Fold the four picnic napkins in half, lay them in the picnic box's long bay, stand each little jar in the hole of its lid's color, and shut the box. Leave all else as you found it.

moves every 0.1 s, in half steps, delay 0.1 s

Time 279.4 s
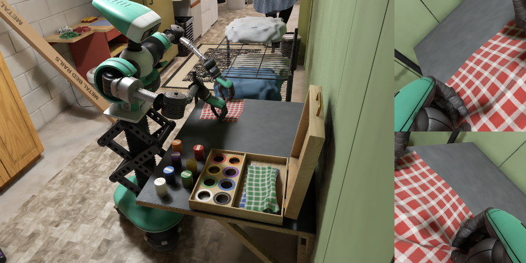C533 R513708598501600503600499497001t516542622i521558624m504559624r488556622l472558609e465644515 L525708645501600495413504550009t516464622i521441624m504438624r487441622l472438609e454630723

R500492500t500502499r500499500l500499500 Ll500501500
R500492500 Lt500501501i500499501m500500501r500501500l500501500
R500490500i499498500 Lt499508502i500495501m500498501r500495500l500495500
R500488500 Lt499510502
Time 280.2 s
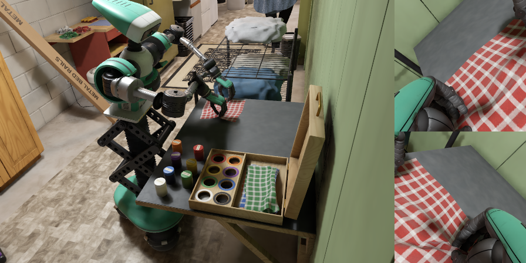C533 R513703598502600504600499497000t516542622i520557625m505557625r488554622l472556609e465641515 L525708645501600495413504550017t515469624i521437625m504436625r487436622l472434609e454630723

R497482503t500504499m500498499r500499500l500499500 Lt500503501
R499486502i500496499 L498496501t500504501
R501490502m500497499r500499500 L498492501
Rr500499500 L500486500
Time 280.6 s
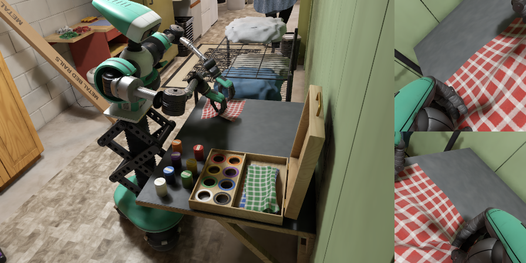C533 R513700599502600504600499497000t516543623i521557625m504557625r488553622l472555609e466640515 L525707645501600495413504550020t515471625i521436625m504436625r487436622l472434609e454630723

L502484499i500498500m500498500r500497500l500497500
Rl500499500 L500488500t500500499
Lt500501499i500497500m500497500r500497500l500497500
L498498501t500503499i500496500m500496500r500496500l500496500
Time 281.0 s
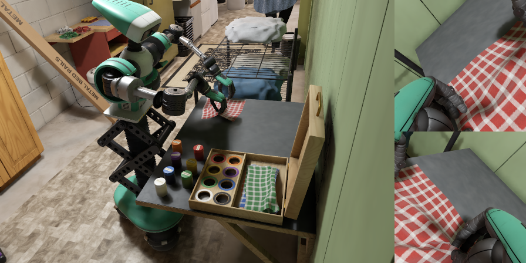C533 R513699599502600504600499497000t516542623i521557625m504557625r488553622l472555609e466640515 L525705645501600495413504550023t515472625i521435625m504435625r487434622l472432609e453630724

L498498499t500503500
hold
Rt500505498 Lt500503500i500497500m500497500r500497500l500497500
L498500501t500503500
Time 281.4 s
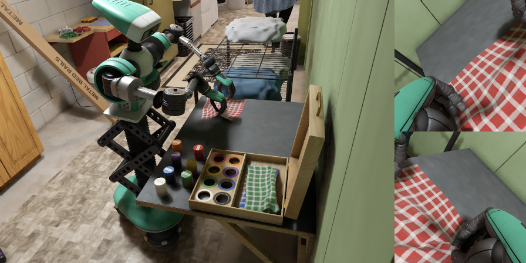C533 R513700599501600504600499497000t516542623i521557625m504557625r488553622l472554609e466640515 L525705645501600495413504550029t515475624i521431625m504431625r487430622l472428609e453630724

L498500499i500497500m500497500
L498500499t500503500i500497500m500497500r500498500l500497500
Lm500498500
hold
hold
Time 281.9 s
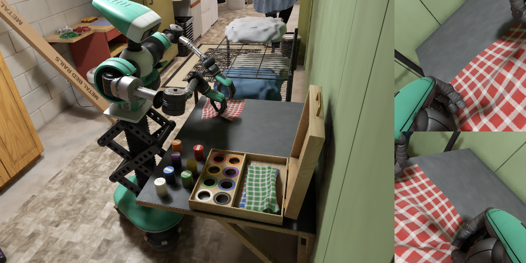C533 R513700599501600504600499497000t516543623i521557625m504557625r488553622l472554609e466640515 L524705645501600495413504550038t515479624i521427625m504427625r487427622l472424610e453630724

hold
L502502499t501498500r500501500l500501500
L504504499t501493500i500503500m500501500l500502500
L506508498t500499500i499500500m501500500
L506508500t500494499i500503500m500502500
L504508499t500502500i500501500
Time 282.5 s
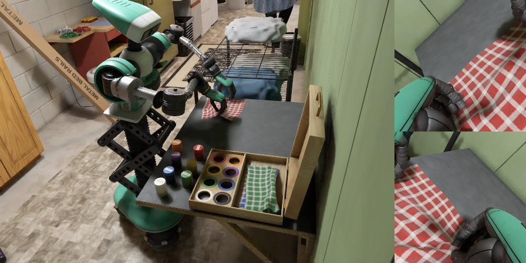C533 R513700599501600504600499497000t516543623i521557625m504557625r488553622l472554609e466640515 L525706645501600495413504550033t515475624i521428625m504427625r487428622l472425610e454630723

L500508500
L498508501
L500506500
hold
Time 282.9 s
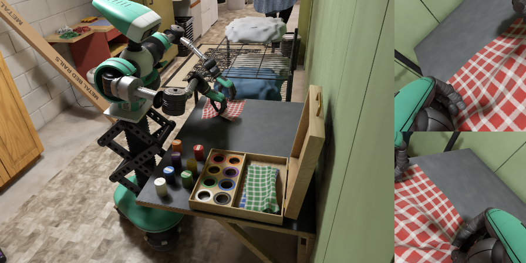C533 R513700599501600504600499497000t516543623i521557625m504557625r488553622l472554609e466640515 L526708645501600495413504550033t515477624i521429625m504429625r487428622l472426610e455630723

hold
Li500501500m500501500r500502500l500502500
Lt500497500r500506500l500506500
L500502500499500498500t500499500m500502500r500502500l500502500
Lt500498500m500501500r500504500l500504500
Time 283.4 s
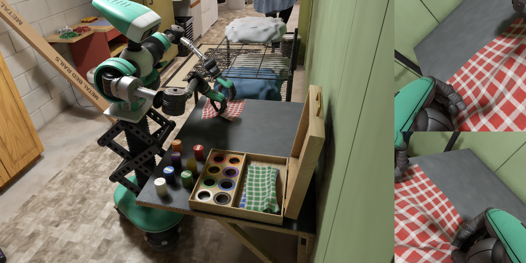C533 R513700599501600504600499497000t516543623i521557625m504557625r488553622l472554609e466640515 L526708645501600495413504550032t515477624i521430625m504429625r487431622l472429610e455631723

Lt501491499i500504500m500502500r500503500
Lt500499500i500500501m501500500r500501500l500501500
R500500500 Lt501493499i500503500m500502500r500502500l500502500
L502502499t500499500i500501500r500498500l500498500
Lt500496500i500503499m500501500r500503500l500503500
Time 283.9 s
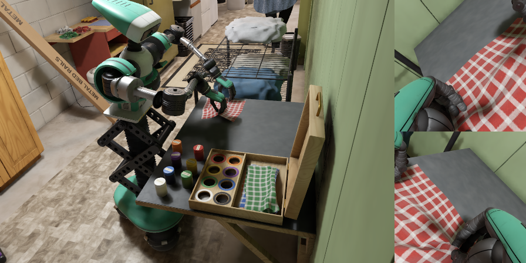C533 R513700599502600504600499497000t516543623i521557625m504557625r488553622l472554609e466640515 L526708645502600495413504550028t515475624i521432626m504432625r487434622l472432610e455630723

Lt500499500i500501500m500501500r500499500l501499500
L502502499t500496500i500502500r500503500l501504500
Lt501489498i500505499m500503500r500504500l500504500
L502504499t500498500i500501500m500499500r500501500l500501500
Lt500493499i500502500m500501500r500503500l500503500
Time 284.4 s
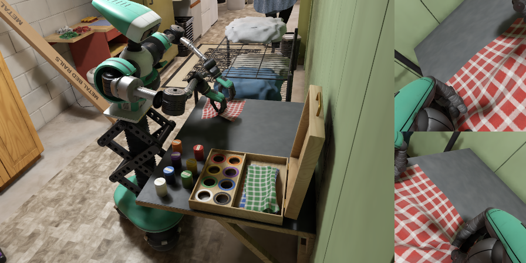C533 R513700599502600504600499497000t516543623i521557625m504557625r488553622l472554609e466640515 L526708645502600495413504550020t515471624i521437625m504434625r487437622l472435610e455630723

L502502499t500502500i500498500m500499500r500498500l500498500
Lt500497500i500501500m500502500r500503500l500502500
L502502499t501491498i500503499m500503499l500502500
Lt501485496i500507498m500504499
Lt501484495i500507498m500504499
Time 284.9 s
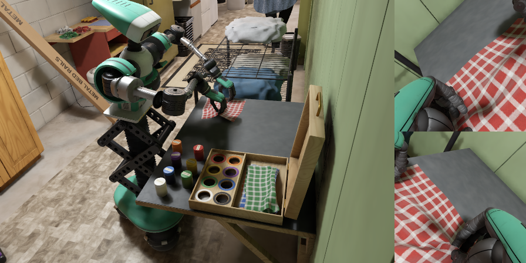C533 R513700599502600504600499497000t516543623i521557625m504557625r488553622l472554609e466640515 L526708645502600495413504550019t515470624i521437625m504435625r487439622l472436610e455631723

Lt501492498i500504499r500501500l500501500
Lt499512504i500494502m500499501r500496500l500496500
Lt499510504i500495502r500500499l500500499
Lt499503502i500499501m500500501r500503500l500503500
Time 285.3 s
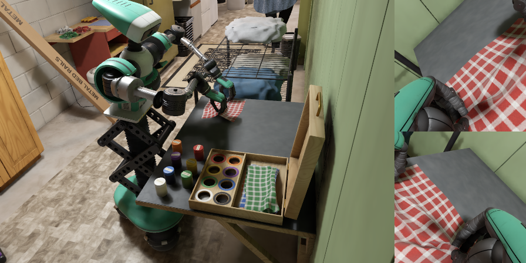C533 R513700599501600504600499497000t516543623i521557625m504557625r488553622l472554609e466640515 L526708644502600495413504550004t516459621i521441624m504438624r487439622l473437610e455631723

Lt500496499i500503499m500501500
Lt500498500m500502500r500503500l500503500
Li500501500r500502500l500502500
Lt500502501i500499501
